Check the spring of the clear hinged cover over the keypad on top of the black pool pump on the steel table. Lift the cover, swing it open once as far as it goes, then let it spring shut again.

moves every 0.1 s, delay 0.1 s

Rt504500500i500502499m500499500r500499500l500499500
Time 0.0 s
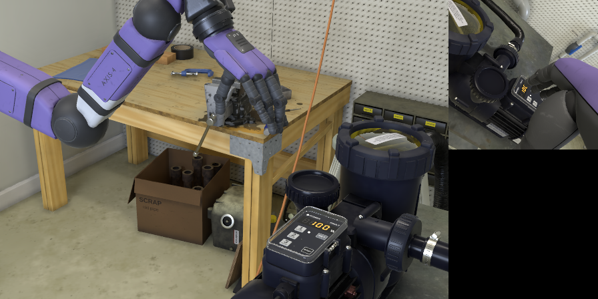C525 R512587480500600500582500443093t515490622i521603619m504605623r487605619l472601598e438601507

Rt521514499i502511495m500486501r499499500l500489505
Rt519519501i502509496m500480501r499487503l497490505
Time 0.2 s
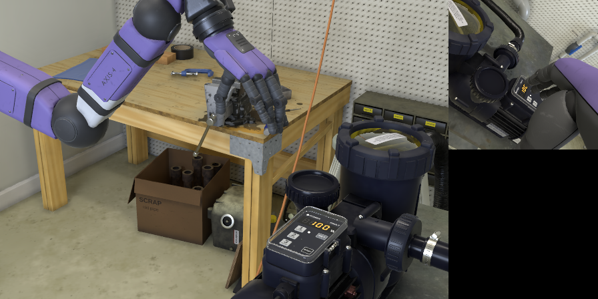C525 R512587480500600500582500443093t518491622i521605619m504604623r487605620l472600599e438601507

Rt512533502i503508496m499484502r497480504l494489505
Rt502541498i502508495m500480498r497479503l497482504
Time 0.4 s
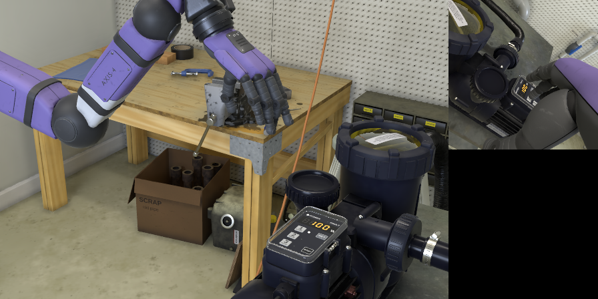C525 R512587480500600500582500443081t533505623i523612615m504590624r486598621l470592603e438601507

Rt500544492i502511494m500480497r499479501l498482504
Rt499544482i501512492m501481496r501480499l502483502
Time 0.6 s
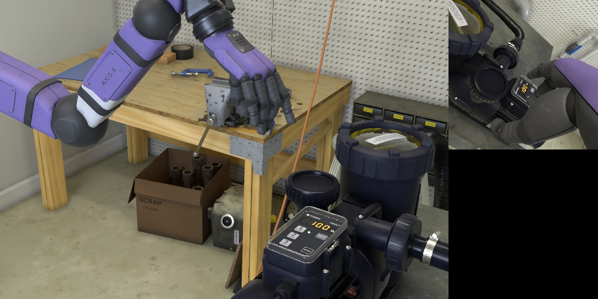C525 R512587480500600500582500443052t534531623i524617612m504579624r484584623l467581606e438601507

Rt500533481i501511491m501482494r503480497l504484500
Rt499522482i501508493m501482492r503481496l506485499
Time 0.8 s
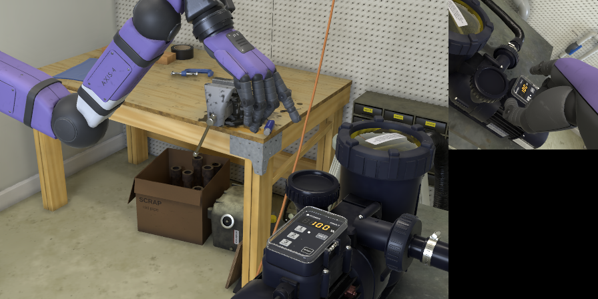C525 R512587480500600500582500443023t533558613i525625607m504566621r485570623l468571607e438601507

Rt499514483i501507494m501483491r503481494l506485497
Rt499510482i501506494m500484490r502482492l506485496
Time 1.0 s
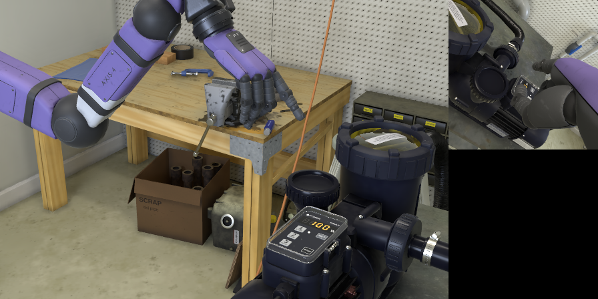C525 R512587480500600500582500443006t533571601i526631603m505555616r487558620l472561607e438601507

Rt499507484i500506493m500485488r502483491l506486495
Rt499503490i500506493m500487487r502484490l504486493
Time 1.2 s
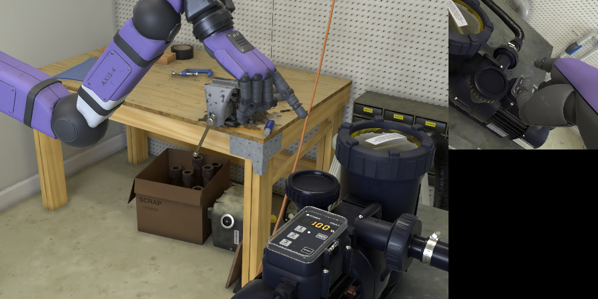C525 R512587480500600500582500443000t533578590i526634599m505545610r489546615l477552604e438601507

Rt500501496i500505494m501488486r502485488l505487493
R498502497498497500500t503500499m501489486r502489490l507488492
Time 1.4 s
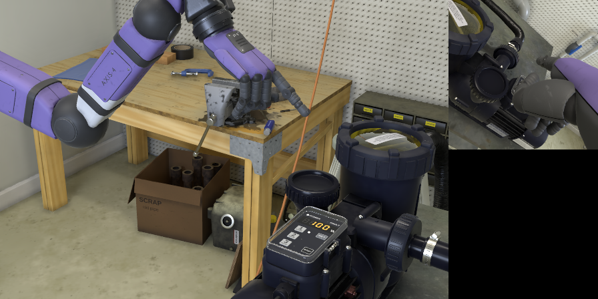C525 R512587480500600500582500443000t532580584i526638595m505536601r490536609l474544601e438601507

R495506492494493500500m500493487r501493492l507491492
R491512486489488501500t499500500m500496490r501496493l506496495
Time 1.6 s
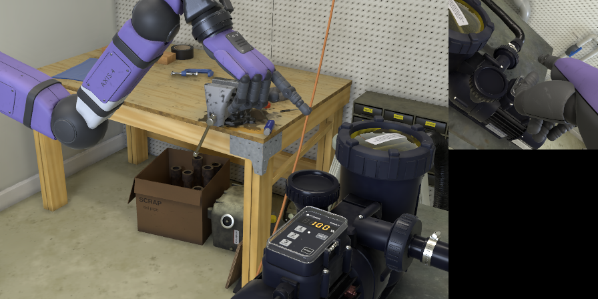C525 R511587479500600498584498445000t534580583i526640592m506529592r491529602l479536596e438601506

R489516481485484501500m500499493r500497494l504498496
R487519478483482500500t497500500m500500493r500498494l503498496
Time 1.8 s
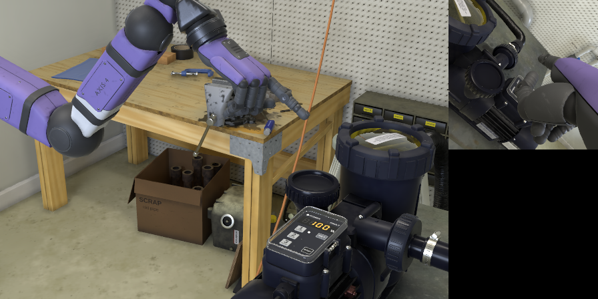C525 R510589477500600491587495451000t534580583i526640592m506527587r491527599l480534593e436605505

R486520477482482500500m500501494r500498494l503499496
R487520478481483500500m500501494r500499494l503499496
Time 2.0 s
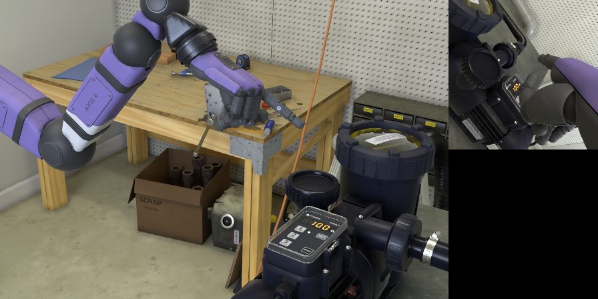C525 R507594470503597476594489468000t532580583i526640592m506527581r492525594l481532590e432611504

R488519478480483500500m500502494r500499494l503498495
R488519478479484500500r500499494l503498495
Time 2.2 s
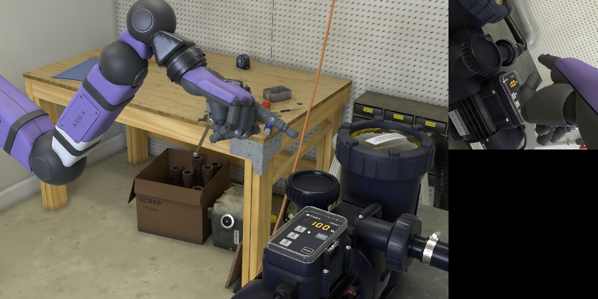C525 R505597466506594466596486478000t531580583i526640592m506528578r492525592l481532589e428618503

R488519478478485499500r500499494l503498495
R489518478478486499500m500500499r500500494l503499495
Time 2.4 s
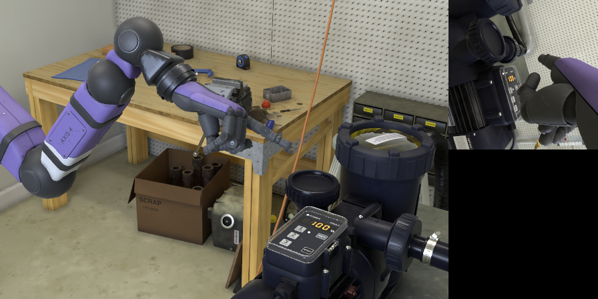C525 R502602460513586450598483495000t531580583i526640592m506529575r492524587l482530586e423624503

R490517479477486499500r500500494l502499495
R492514482478488499500r500500494l502499495e475526508
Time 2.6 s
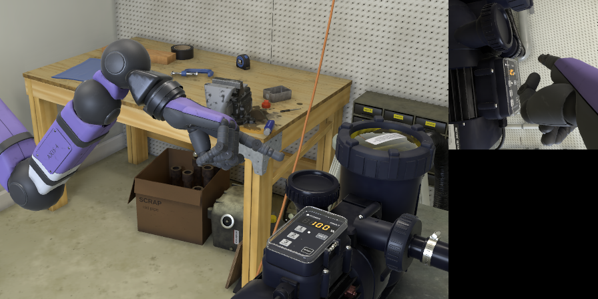C525 R500605455519576438598482508000t531580583i526640592m506529574r492524583l482529583e417630503

R492513485481490499500r500501494l502499495e478524512
R493511487482492499500r500501494l503499495
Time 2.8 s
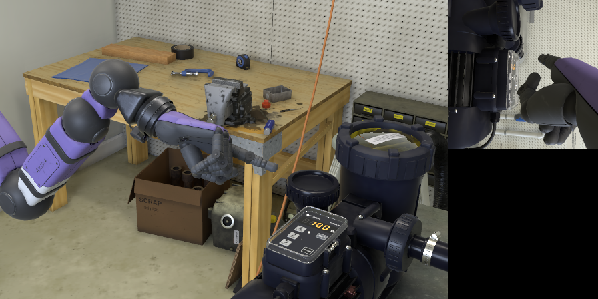C525 R499608451525566429597484520000t531580583i526640592m506529574r492524579l482528580e411636503

R491509483480493499500r499501494l502500495
R491512483476492499500r499501494l502500495
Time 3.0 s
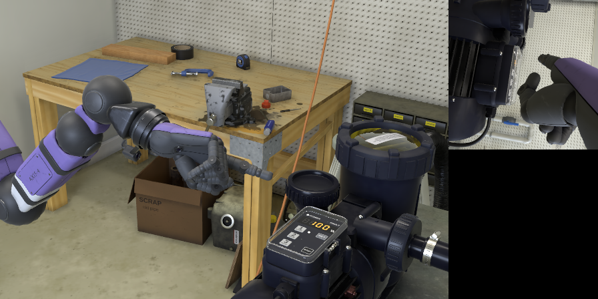C525 R497609447530555422595486527000t531580583i526640592m506529574r492524575l482528577e407640505

R491514484473491498500r499502494l502500495
R490514483472492498500l502500495
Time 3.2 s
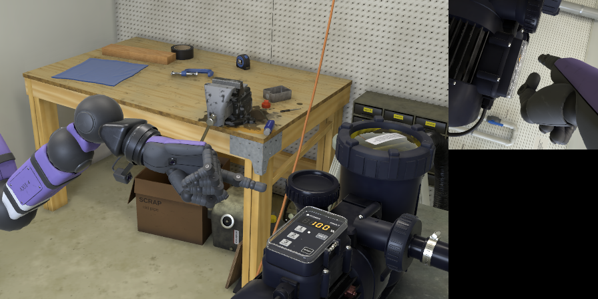C525 R496611444535540415593491535000t531580583i526640592m506529574r492525571l482528574e401644507

R490513484471493498500l502501495
R490514485471495497500l502501495
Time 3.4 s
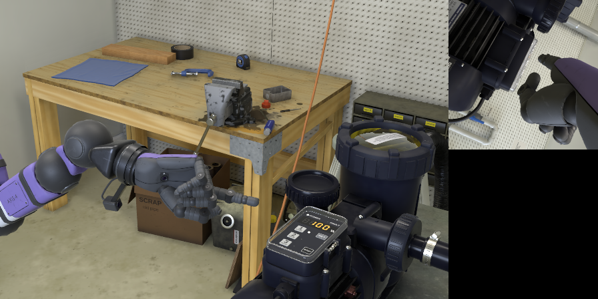C525 R494613440541522411591497541000t531580583i526640592m506529574r492526568l482528572e395648509

R490514487473496497500r500500501l501501495
R492512490478498497500l501501495
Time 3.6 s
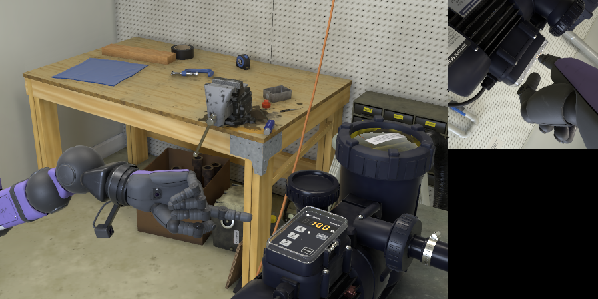C525 R492616437544502410590504544000t531580583i526640592m506529574r492526567l482528569e389652511

R495507494486499498500l501501496
R498503498494499499500
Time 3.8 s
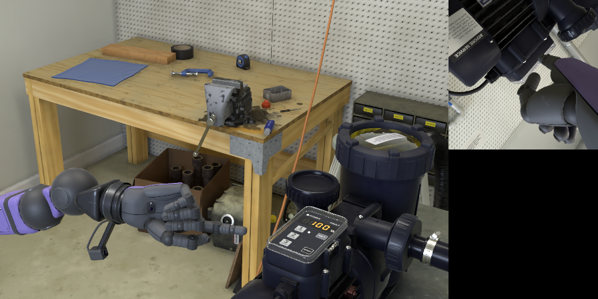C525 R490617435545488411589508544000t531580583i526640592m506529574r492526567l481529567e385654513

hold
hold
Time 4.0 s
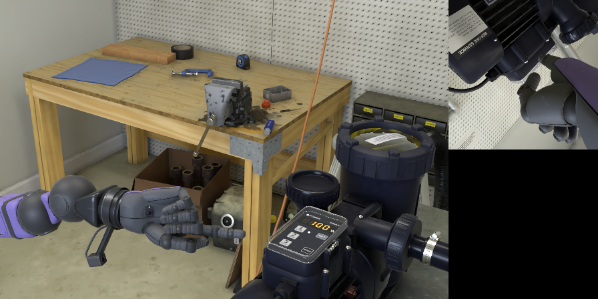C525 R490618435546485412589509545000t531580583i526640592m506529574r492526567l481529566e384654513

hold
R517496497500501500500t500499501l502500499
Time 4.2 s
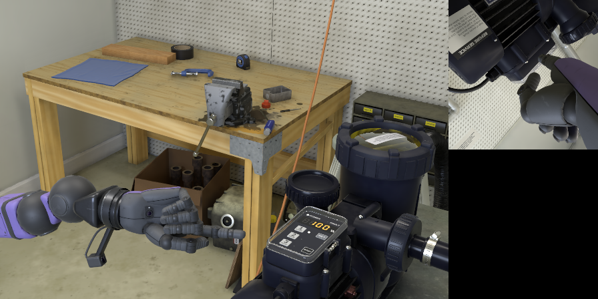C525 R490618435546485412589509545000t531580583i526640592m506529574r492526568l481529565e384654513

R532492495
R533492494
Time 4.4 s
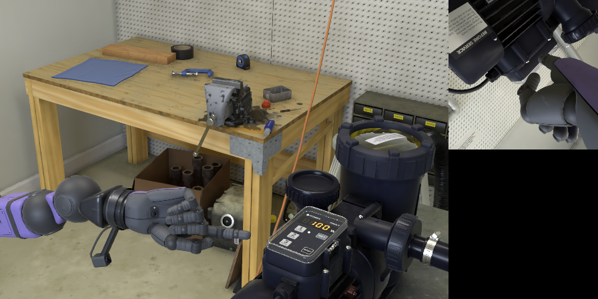C525 R494617434545485412589509544000t531580583i526640592m506529574r492526568l481529565e385654513

R520498495500501500500t500499501
R511499497
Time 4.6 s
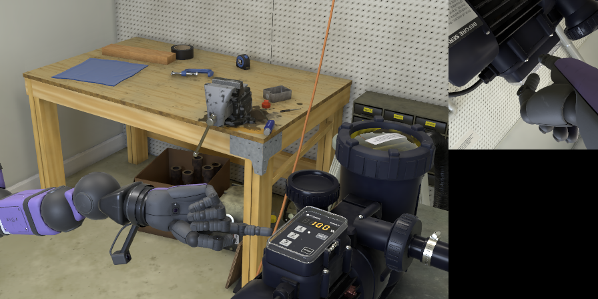C525 R500615433545485412590509544000t531579584i526640592m506529574r492526568l482529565e391651510

R507495498
R503491499
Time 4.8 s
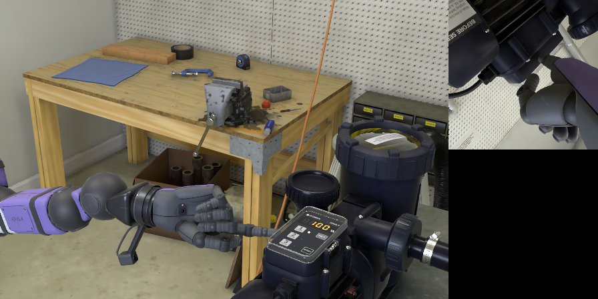C525 R503615432544485411590509543000t531579584i526640592m506529574r492526568l482529565e393650510

R502487499
R503484496i500501499
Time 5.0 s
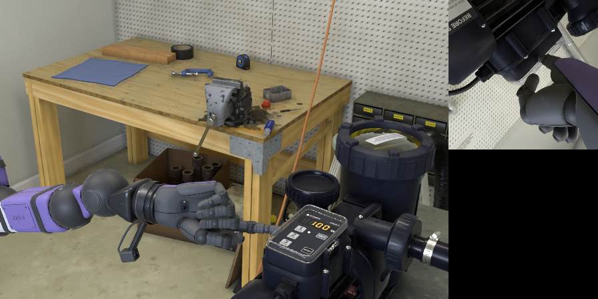C525 R503613432544485411590509543000t531578584i527641592m506529574r492526568l482529565e394649509

R505482492
R508480485i501501499
